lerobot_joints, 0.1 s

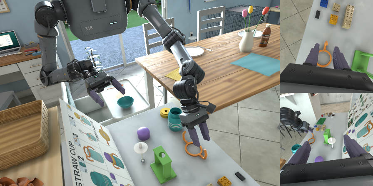R joints -8 20 -25 132 6 -46 -168, 494 -102 254, 89 31 -33, 33 -94 0, 94. L joints 52 12 -45 50 -40 -54 -102, 730 155 93, 50 4 -87, 9 -100 0, 40. Torso joints 482. Camera 1080 -197 651, -78 28 -56, 40 91 -10
{"right_j1.pos": -8.4, "right_j2.pos": 19.8, "right_j3.pos": -25.0, "right_j4.pos": 131.6, "right_j5.pos": 5.8, "right_j6.pos": -46.0, "right_j7.pos": -168.1, "right_grip.pos": 100, "left_j1.pos": 52.3, "left_j2.pos": 12.3, "left_j3.pos": -44.7, "left_j4.pos": 50.3, "left_j5.pos": -39.6, "left_j6.pos": -53.6, "left_j7.pos": -101.7, "left_grip.pos": 43, "t1.pos": 481.7}

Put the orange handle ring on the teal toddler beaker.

{"right_j1.pos": -8.5, "right_j2.pos": 19.8, "right_j3.pos": -25.0, "right_j4.pos": 131.6, "right_j5.pos": 5.8, "right_j6.pos": -45.9, "right_j7.pos": -168.1, "right_grip.pos": 100, "left_j1.pos": 52.5, "left_j2.pos": 12.1, "left_j3.pos": -45.0, "left_j4.pos": 49.5, "left_j5.pos": -39.1, "left_j6.pos": -53.1, "left_j7.pos": -102.0, "left_grip.pos": 43, "t1.pos": 481.6}
